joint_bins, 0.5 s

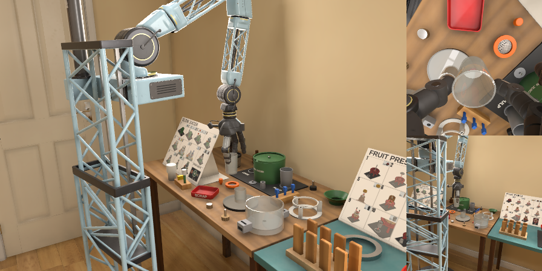R joints 13 56 3 135 8 -12 -45, 457 -69 194, 2 1 -100, 91 42 2, 52, tips 0 -39 176, 30 95 177, 0 36 178, -30 95 177. Torso joints 846. Camera -668 -1169 707, 64 73 -25, 74 -67 -5

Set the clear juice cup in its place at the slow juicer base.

85 117 112 80 150 187 153 62 128 128 128 128 128 128 128 128 128 128 128 128 128
